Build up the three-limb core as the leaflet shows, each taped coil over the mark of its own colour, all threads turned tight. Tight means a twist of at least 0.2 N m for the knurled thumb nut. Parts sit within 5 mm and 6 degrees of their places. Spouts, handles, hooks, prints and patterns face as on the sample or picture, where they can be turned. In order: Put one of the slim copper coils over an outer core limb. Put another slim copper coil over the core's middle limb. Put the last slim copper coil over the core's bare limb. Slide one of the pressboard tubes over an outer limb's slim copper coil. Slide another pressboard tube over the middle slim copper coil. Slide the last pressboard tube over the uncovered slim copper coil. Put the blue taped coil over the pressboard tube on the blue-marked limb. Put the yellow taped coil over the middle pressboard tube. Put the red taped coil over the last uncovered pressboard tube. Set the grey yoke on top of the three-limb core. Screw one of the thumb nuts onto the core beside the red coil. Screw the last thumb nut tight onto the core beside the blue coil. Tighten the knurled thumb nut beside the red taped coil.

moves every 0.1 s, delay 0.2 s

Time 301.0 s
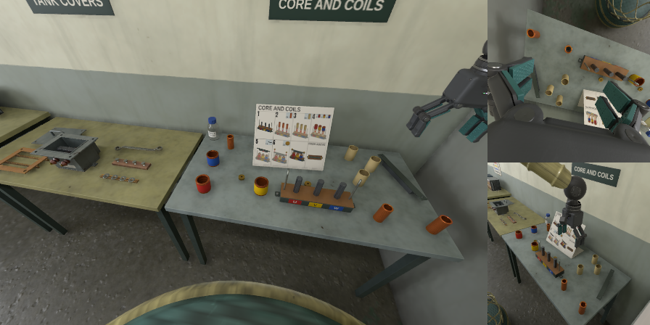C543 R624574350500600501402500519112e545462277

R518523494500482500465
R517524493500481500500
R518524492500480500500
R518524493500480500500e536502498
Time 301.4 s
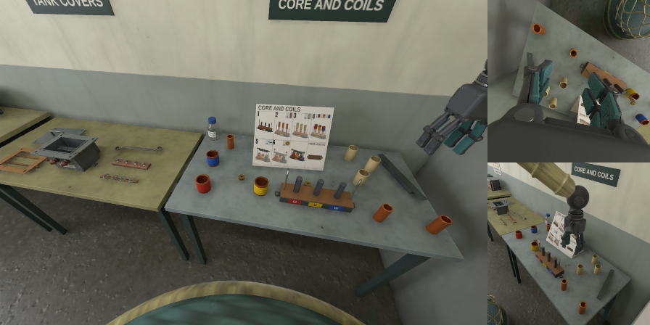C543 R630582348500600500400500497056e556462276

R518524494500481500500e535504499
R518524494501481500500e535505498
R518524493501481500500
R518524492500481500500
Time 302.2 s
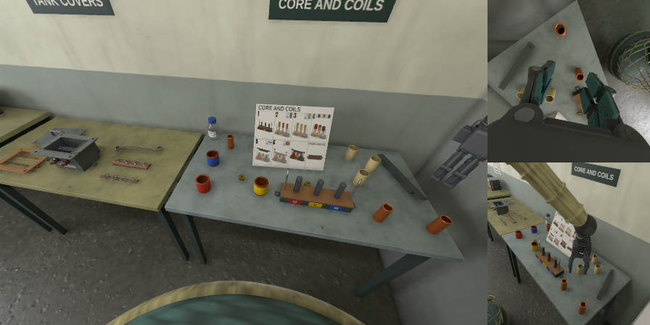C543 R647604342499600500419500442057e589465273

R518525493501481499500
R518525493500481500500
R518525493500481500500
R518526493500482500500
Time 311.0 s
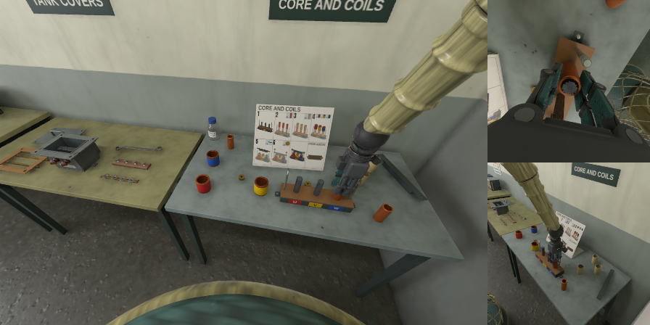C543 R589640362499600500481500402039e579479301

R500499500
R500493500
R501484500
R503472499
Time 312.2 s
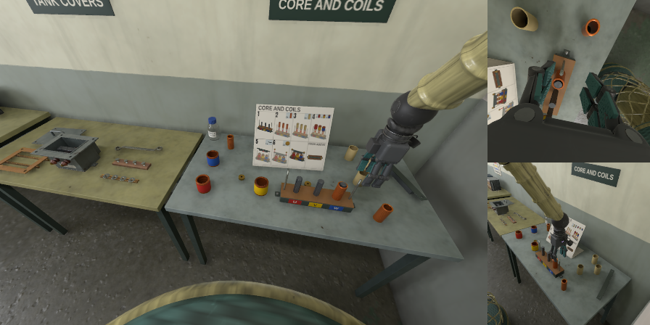C543 R604617355499600501481500402057e585467280

R532532484
R523533489
R513529493
R506521496
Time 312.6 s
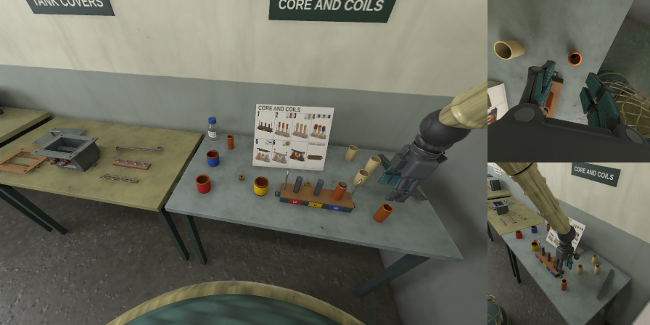C543 R621627346499600500481500402057e598472280

R501513499
R500506500
hold
hold
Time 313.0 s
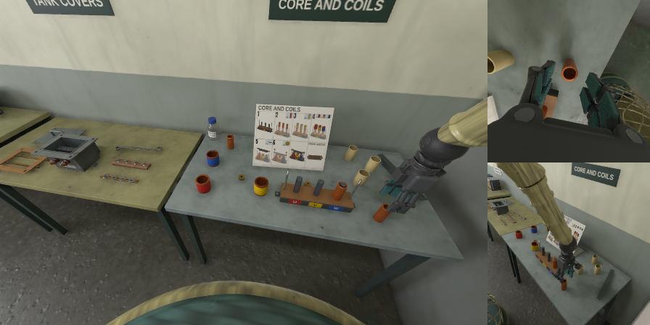C543 R625636344499600500481500402057e603477285

hold
R499500500
hold
R499500500
hold
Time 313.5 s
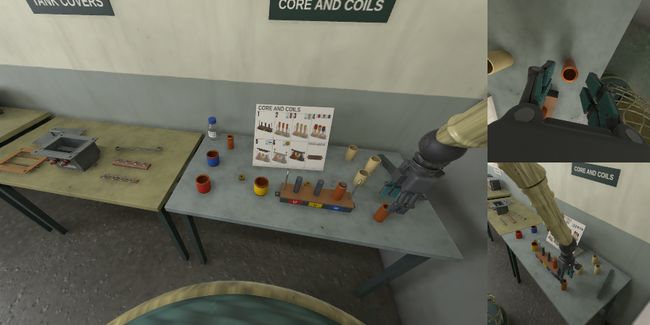C543 R625637344500600500481500402057e603477285

hold
R499507499
R499516498
R500522499501501500500
R500522500
R499517500
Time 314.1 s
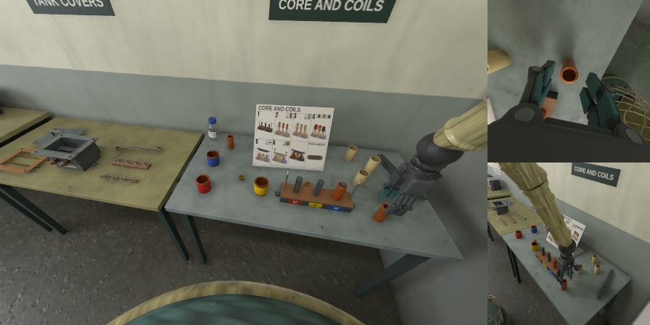C543 R625640344500600500481500402057e604478288

R499511500
R500505500
hold
R500500499
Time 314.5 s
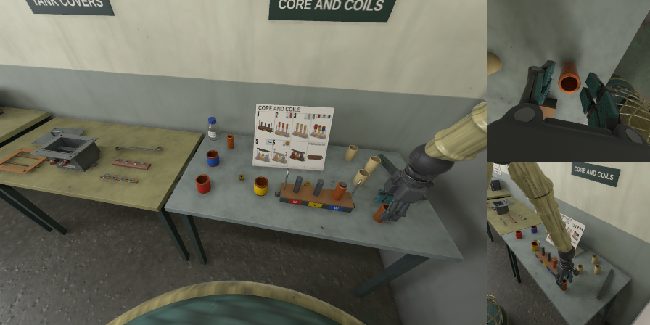C543 R625648344500600501480501402057e606483292

hold
hold
hold
hold
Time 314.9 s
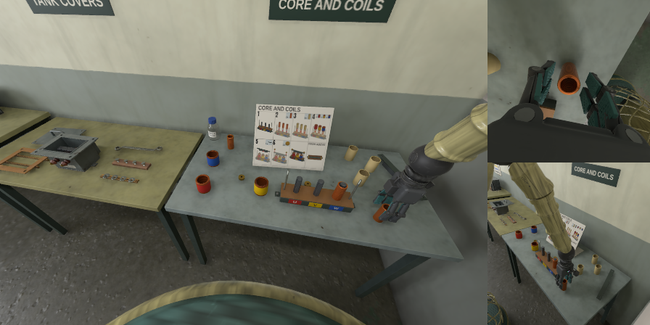C543 R625648344500600501480501402057e606483293

R500499500
hold
hold
hold
R500500500500500500472
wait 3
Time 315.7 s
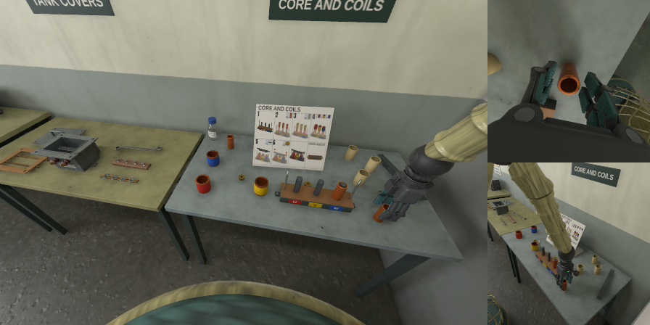C543 R625648344500600501480501402043e606483293

R500494500
R500485500500500500494e492491492
R499471500e488483483
R498456501
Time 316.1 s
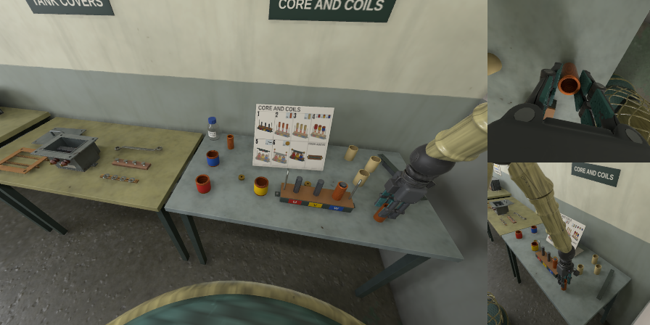C543 R625647344500600501480501402033e606483292

R496447502
R492446503
R484448507
R475451510
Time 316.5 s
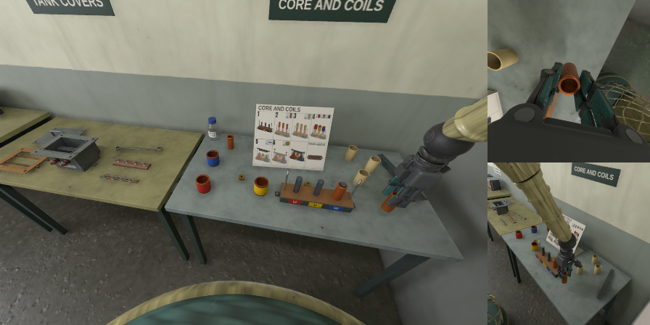C543 R624628344500600501480501402033e600474281

R467458513499500499500
R459468516e464488495
R453479519e466492502
R450488521e469496508
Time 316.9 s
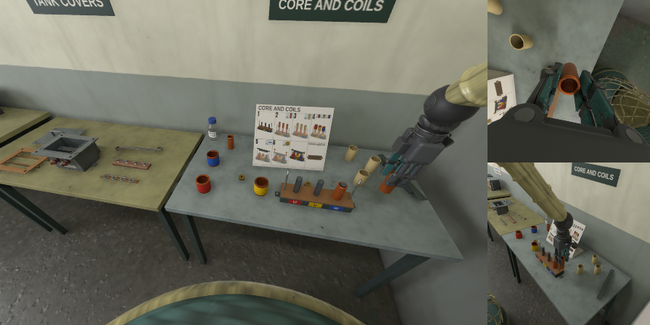C543 R612609349501600500480500402033e589464271

R449496521e470500514
R449504521e471503518
R450511520e473507521
R454516518e476509523
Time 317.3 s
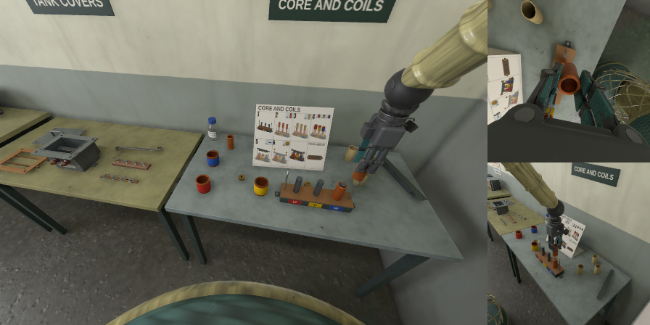C543 R591605358501600500480500402033e574462274

R463518514e481509522
R474517510e488509519
R485515506e495508514
R495511503e499506509
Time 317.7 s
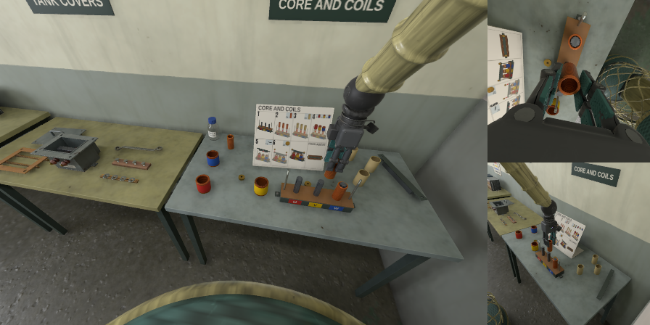C543 R572613365501600500480500402033e562466285

R499506500
hold
hold
hold
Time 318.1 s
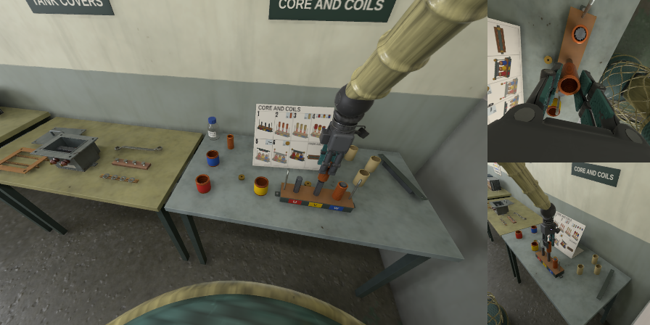C543 R571616366500600500480500402033e561468288

R500501500
R499503500500500501500
R499503500
R500503500
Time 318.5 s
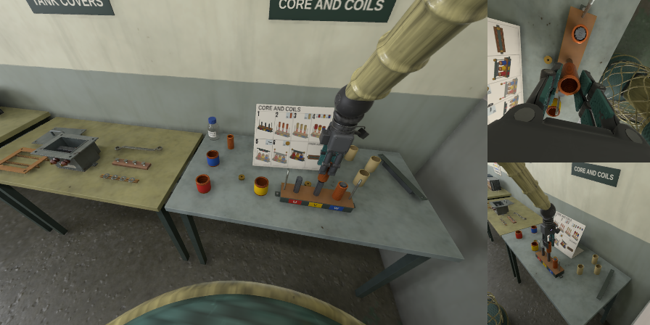C543 R571617366500600500480500402033e562468288

R500504499
R499507499
R499513500
R500519500
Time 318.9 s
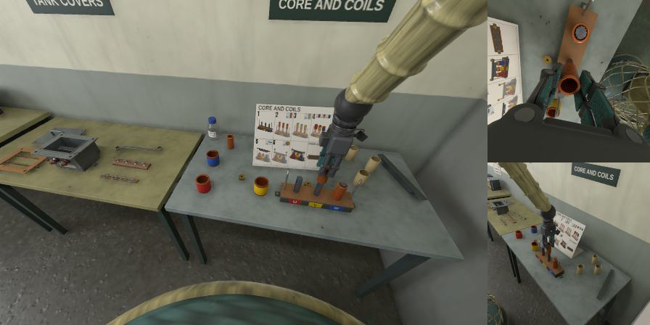C543 R571619366499600500480500402033e563469289

R500525500
R500528499
R499527499
R499524500
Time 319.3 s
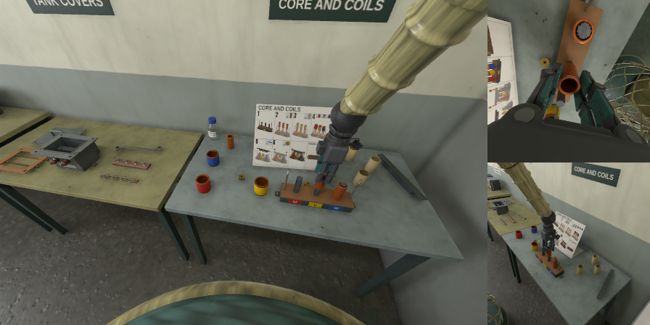C543 R571629366499600500480500402033e564472295

R500516500
R500510500
hold
hold
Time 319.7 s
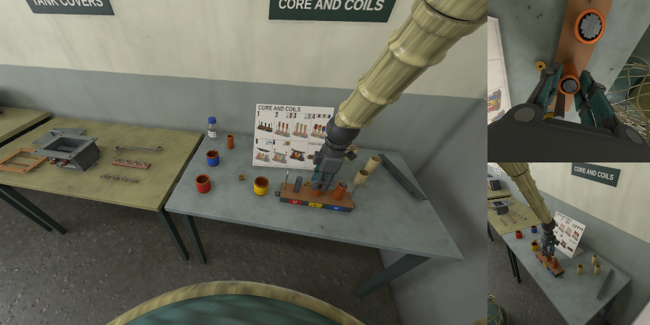C543 R571638366499600500480500402033e565478303

R500501500500500500523
hold
hold
hold
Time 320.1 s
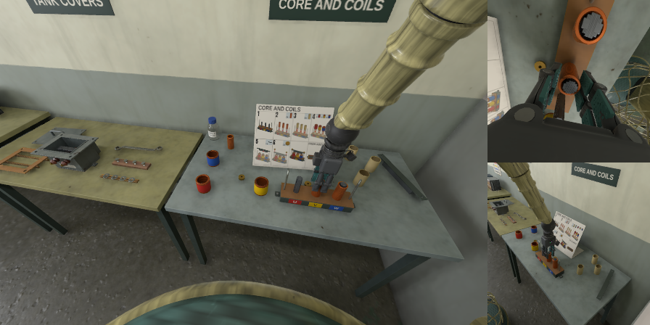C543 R571639366499600500480500402045e565479304

R499498499
R499490499e496494494
R498479501e494489487
R491467506e489486481
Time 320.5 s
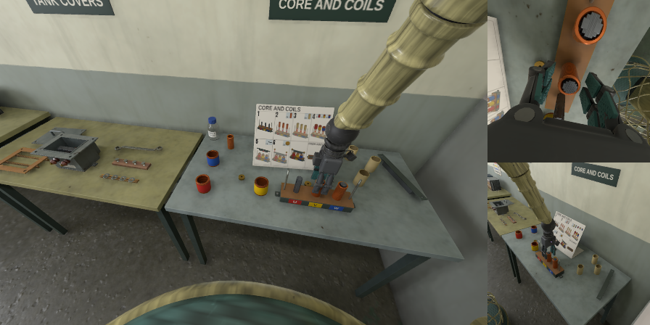C543 R571639366499600500480500402056e565479303

R481462512
R469465518
R460473522
R453481524
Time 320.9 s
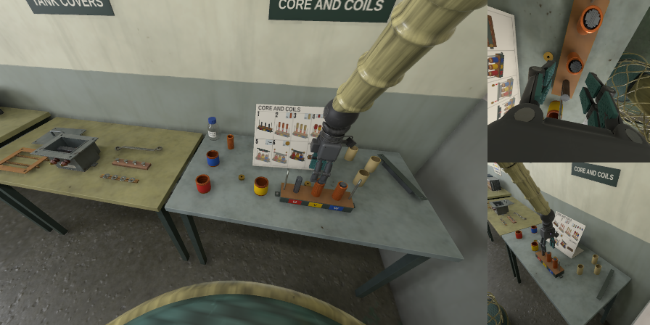C543 R565625370499600501480500402056e560473296

R451487523e467504505
R450492523
R448495523500500500500
R449497524e483512513
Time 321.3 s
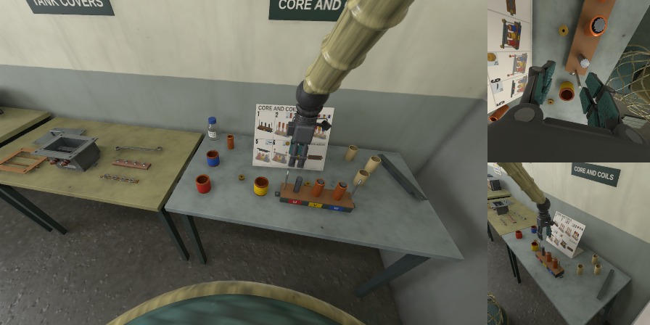C543 R545617380500600500480500402056e547473296

R449499524e495513516
R451501525e498515520
R452503528e499518523
R453504530e500522527
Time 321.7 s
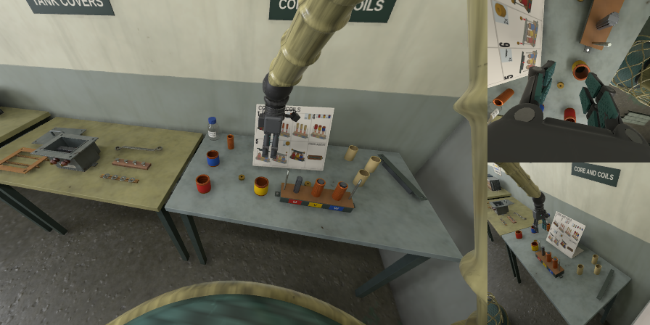C543 R523616390500600500480500402056e538477301

R455506533e499526529
R458507537e501531532
R461509540e503536535
R467511543e500540536
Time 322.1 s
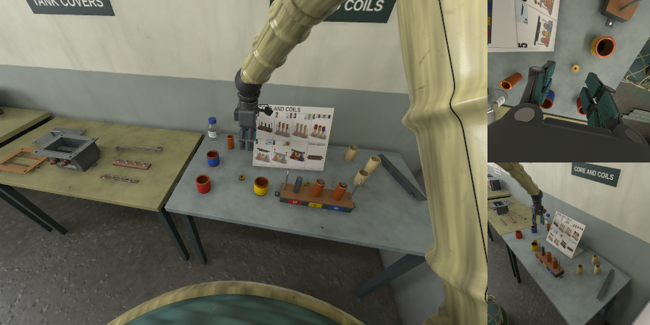C543 R503618404500600500480500402056e537487312

R472513547e499545536
R477515549e498550536
R482516551e499555536
R488518552e499559534
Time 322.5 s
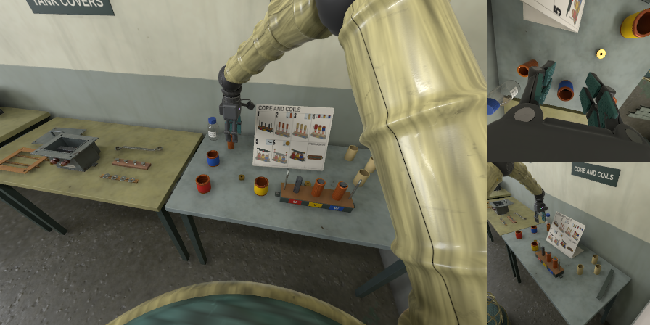C543 R489622423500600499480499402056e536504327

R493521550e493561530
R497522542e489554522
R499521531e490544515
R501516518
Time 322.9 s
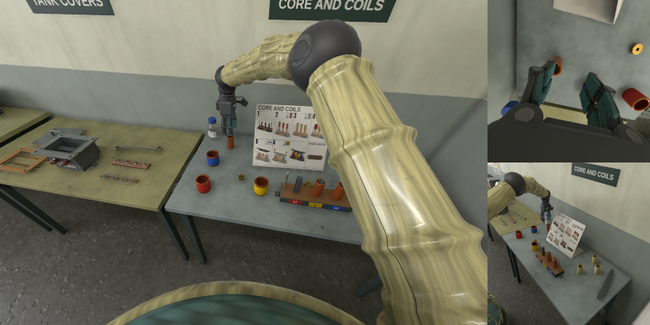C543 R484630444500600499480499402056e535529342

R501512508
R501506503
hold
hold
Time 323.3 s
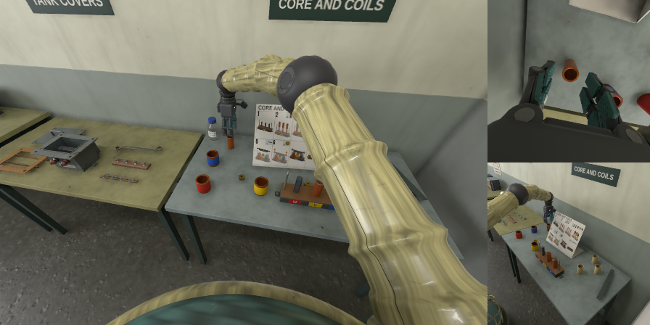C543 R484637451500600500480500402056e531544346

hold
hold
R499508498
R499516496
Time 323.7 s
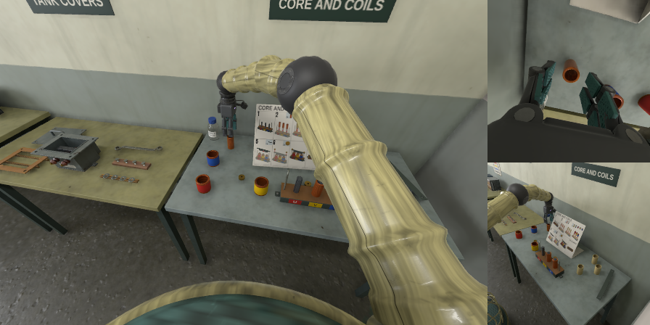C543 R484637451500600500480500402056e531544347

R499521497
R500520499
R499517500
R500512500
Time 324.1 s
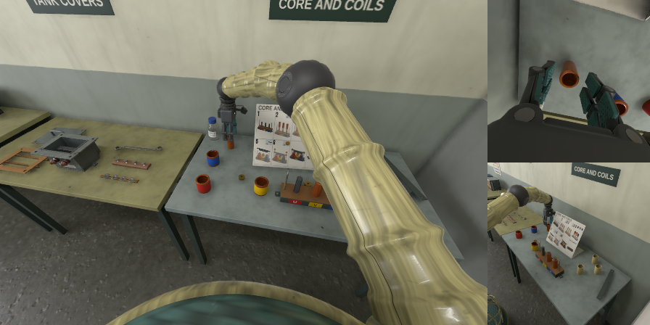C543 R484644450500600500480500402056e531546347

R500506499
hold
R500499500
hold
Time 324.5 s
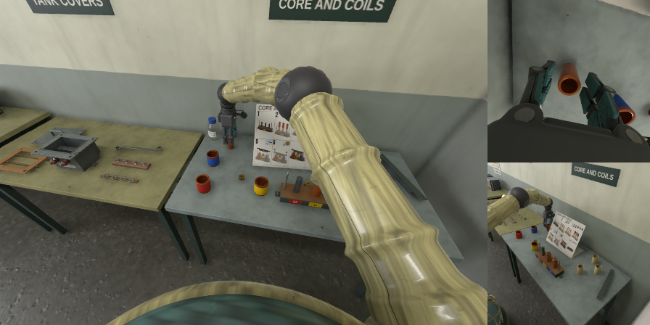C543 R484648450500600500480500402056e531549348

R500500500500500500473
hold
hold
hold
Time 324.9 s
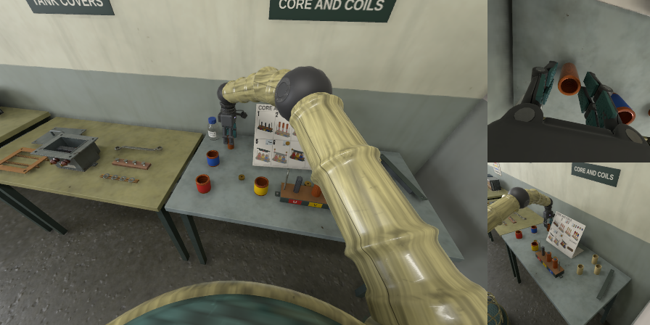C543 R484648450500600500480500402040e531549348

R500498500
R500489500500500500494
R500477500
R500461500
R500451499
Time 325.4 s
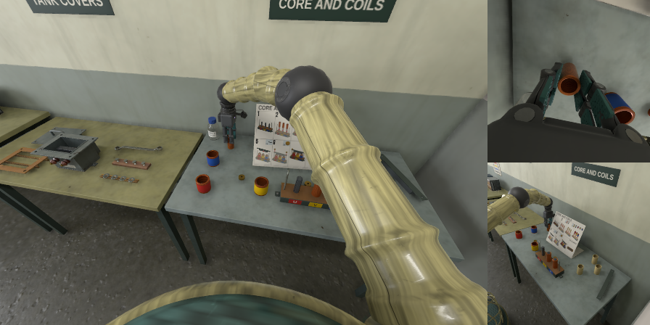C543 R484647450500600500480500402033e531548347

R502444498
R505444494
R513449485
R521456475
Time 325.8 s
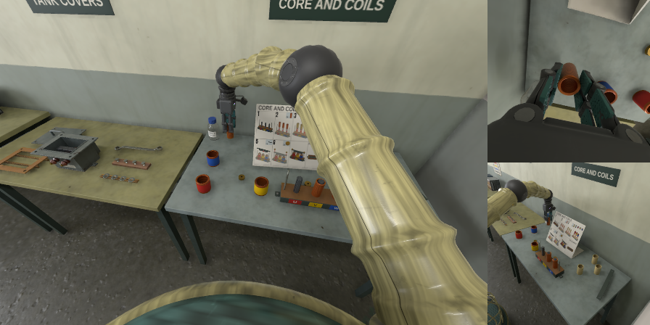C543 R484628450500600500480500402033e532537344

R528464467e532447478
R533471462
R535479460
R536483459
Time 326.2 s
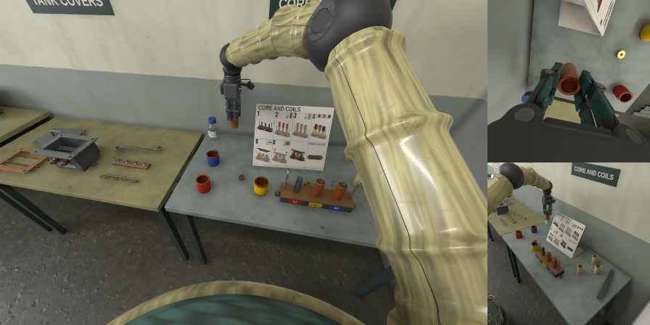C543 R494608438500600501480501402033e545511333

R536487458
R537490457
R538493456499499499500
R538496456
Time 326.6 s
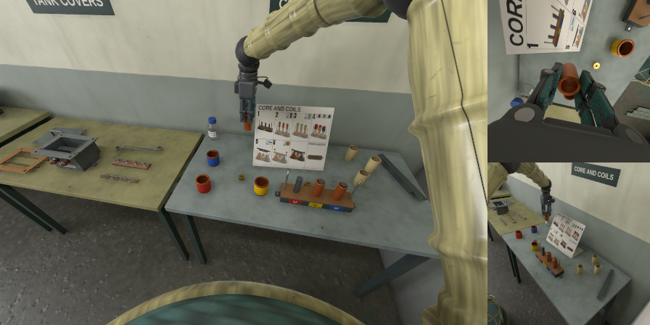C543 R507602423499600501480501402033e555497323

R538498457
R538501457
R538503457
R537505457
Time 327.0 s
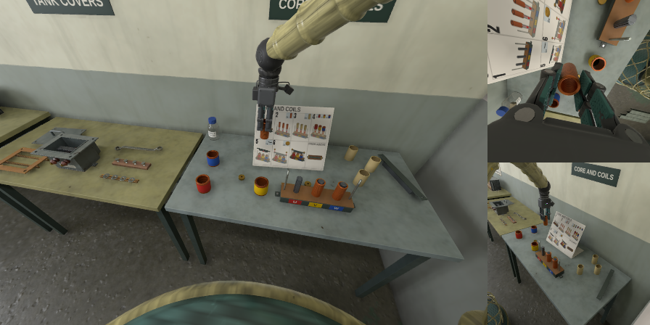C543 R523600404500600501481501402033e568484309

R537508457
R536512458
R534516461
R529520466
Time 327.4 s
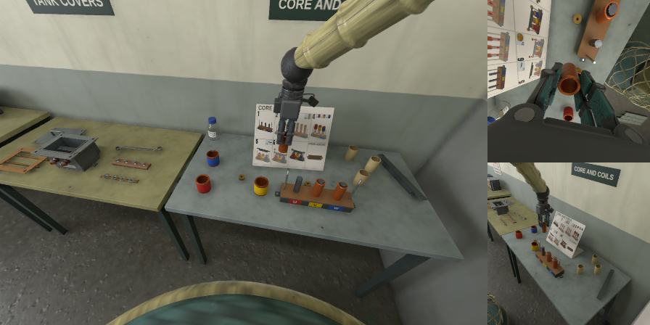C543 R541604384500600501481501402033e583475294

R520521476
R512519486
R505514494
R501509499
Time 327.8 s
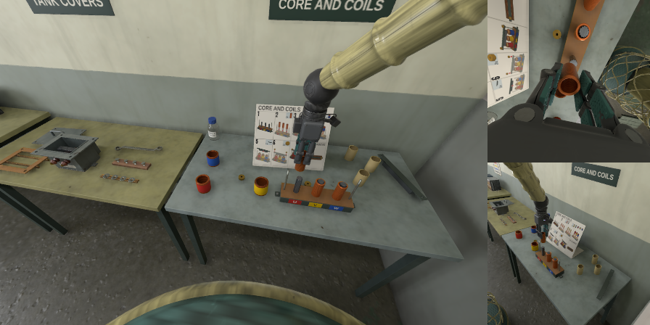C543 R551612372500600500481500402033e588474290

R499504500
hold
hold
hold
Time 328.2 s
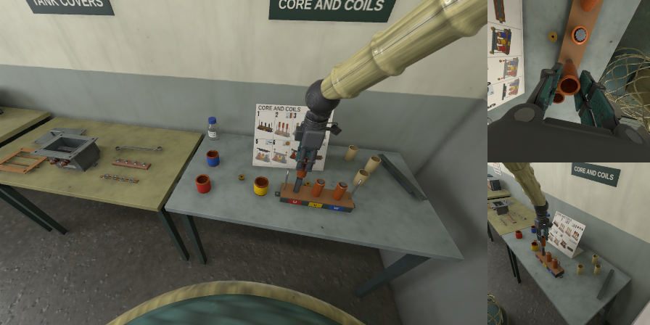C543 R552617370500600500481500402033e587475292

R499500499
R498503498
R499504499
R499505500
R500505500500500501500
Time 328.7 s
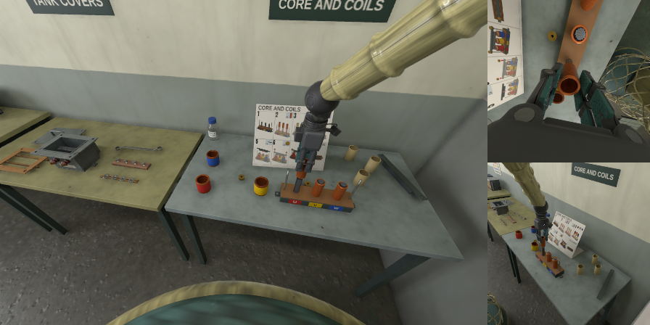C543 R552618370500600500481500402033e587475292

R500507499
R500512499
R499518500
R499525500
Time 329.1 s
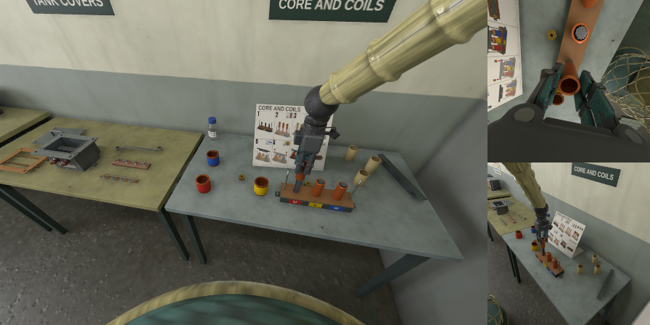C543 R552620370499600500481500402033e587476294

R500529499
R500528499
R500523500
R500516500
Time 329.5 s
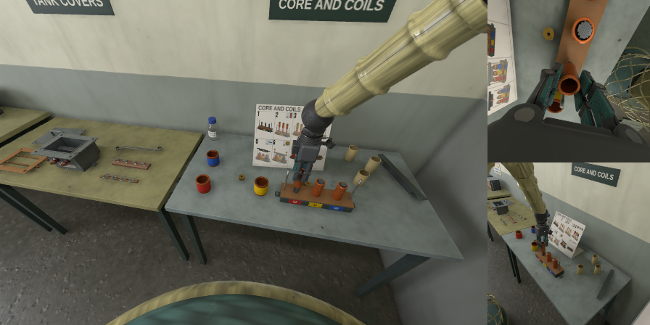C543 R552631369499600500481500402033e585480301

R500510500
hold
hold
hold
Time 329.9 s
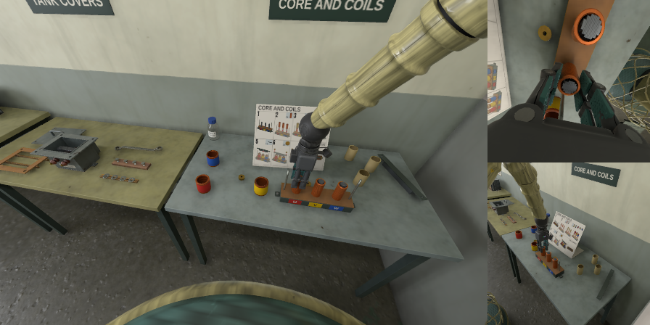C543 R552639370499600500481500402033e583484306

R500500499500500500531
hold
hold
hold
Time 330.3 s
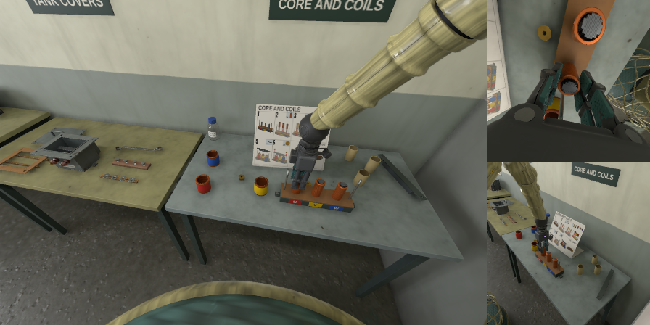C543 R552640369499600500481500402036e583484306

hold
hold
R500495500
R500486500
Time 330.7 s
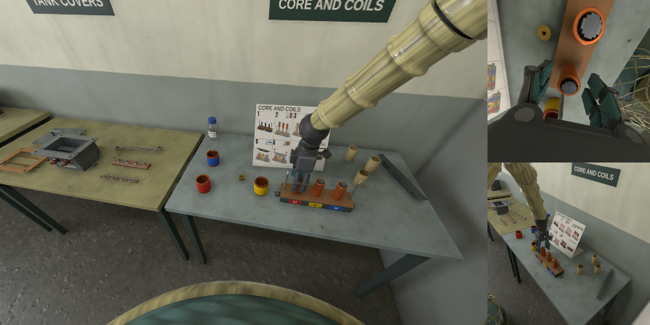C543 R552640369499600500481500402064e583484306

R506477503
R516471507
R528473512
R539481516
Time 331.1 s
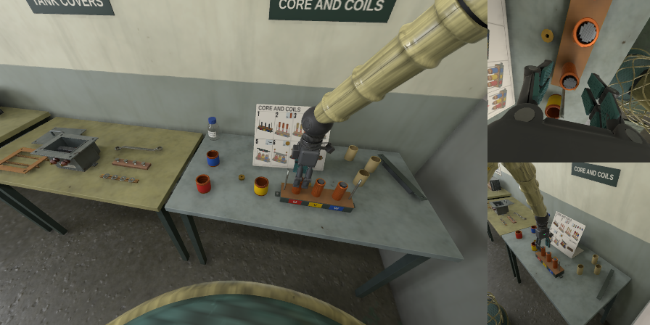C543 R554633370499600500481500402064e585482303

R546488520
R548494521
R549498521500500499500
R549501520
